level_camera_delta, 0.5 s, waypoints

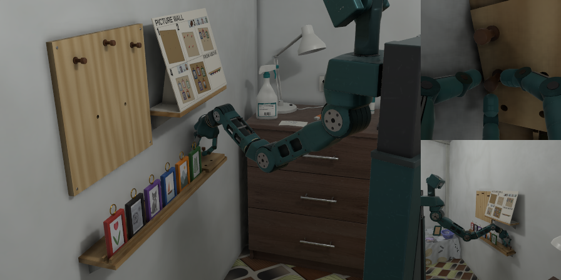R -73 662 1819, -33 91 26, 39 38 -84, 26, tips 0 -21 152, 18 11 152, -18 10 152. Base. Camera 1473, -1 32 95, 100 4 0

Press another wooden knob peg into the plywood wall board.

R498513501500500500501t500500500i501500500m501500499 B500500500
